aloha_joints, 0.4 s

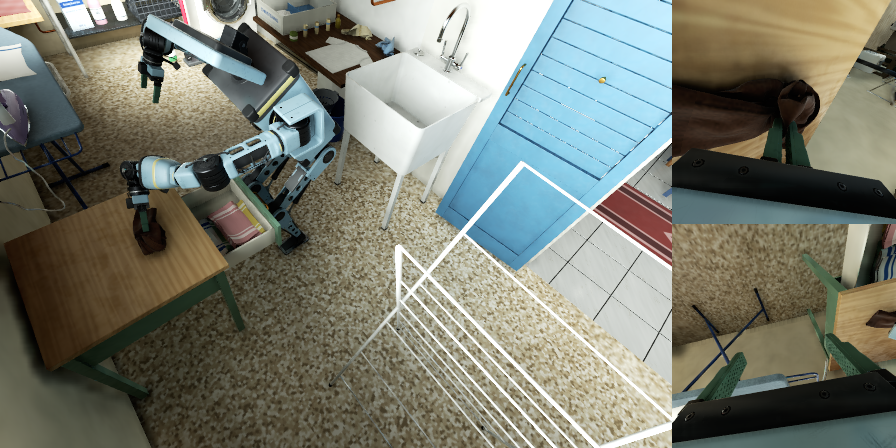R joints 116 76 -52 140 90 -100 62, 406 -316 962, 41 0 -91, 0 100 0, 110. L joints 118 3 -103 59 52 -100 49, 670 146 761, 32 65 -69, 3 72 69, 7. Torso joints 293. Base. Camera 645 1052 1806, -43 -40 -81, -77 62 10
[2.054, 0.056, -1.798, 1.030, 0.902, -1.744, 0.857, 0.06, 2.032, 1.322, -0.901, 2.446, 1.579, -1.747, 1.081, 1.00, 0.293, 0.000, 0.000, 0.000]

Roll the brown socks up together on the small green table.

[2.047, 0.054, -1.800, 1.024, 0.897, -1.739, 0.858, 0.05, 2.031, 1.322, -0.901, 2.446, 1.579, -1.746, 1.080, 1.00, 0.293, 0.000, 0.000, 0.000]
